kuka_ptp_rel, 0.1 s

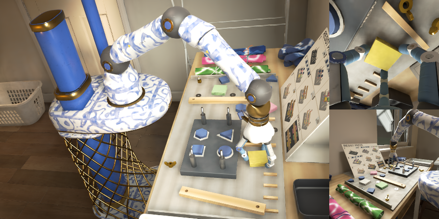R joints 15 55 -16 73 15 53 -42, 584 -232 28, 0 -1 -100, 99 16 0, 66, tips 0 -40 146, 35 20 146, -36 21 147. Torso joints 520. Base. Camera 604 -1027 830, -29 76 -58, 96 23 -18

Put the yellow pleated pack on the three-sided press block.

PTP_REL {A1 -0.01, A2 -0.06, A3 -0.01, A4 -0.03, A5 -0.02, A6 0.09, A7 0.02}
GRIP(48.3)
SET_thumb({thumb_x 0.0, thumb_y 1.7, thumb_z -0.8})
SET_index({index_x -2.0, index_y 0.0, index_z -0.7})
SET_middle({middle_x 2.0, middle_y -1.0, middle_z -0.7})
